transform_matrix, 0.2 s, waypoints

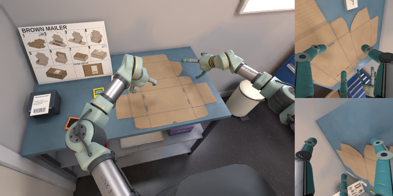R 807 -205 888, 70 17 -69, -55 76 -36, 142, tips 0 -82 147, 71 41 147, -71 41 147. L 688 138 929, 42 -27 -87, 91 14 39, 100, tips 0 58 147, 50 -29 146, -50 -29 146. Base. Camera 157 260 1544, 57 -16 -81, -22 -97 4
right matrix: -0.461 -0.546 0.700 0.807 -0.631 0.756 0.174 -0.205 -0.624 -0.362 -0.693 0.888; gripper: 0.142; thumb: 0.000 -0.082 0.147; index: 0.071 0.041 0.147; middle: -0.071 0.041 0.147
left matrix: -0.015 0.908 0.418 0.688 0.951 0.142 -0.274 0.138 -0.308 0.394 -0.866 0.929; gripper: 0.100; thumb: 0.000 0.058 0.147; index: 0.050 -0.029 0.146; middle: -0.050 -0.029 0.146
base: 0.000 0.000 0.000

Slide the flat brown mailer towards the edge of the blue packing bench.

right matrix: -0.466 -0.547 0.696 0.806 -0.628 0.758 0.175 -0.205 -0.623 -0.356 -0.697 0.889
left matrix: -0.444 0.691 0.571 0.764 0.757 0.630 -0.174 0.203 -0.480 0.354 -0.803 0.899; thumb: 0.000 0.059 0.147; index: 0.050 -0.029 0.147; middle: -0.050 -0.029 0.147
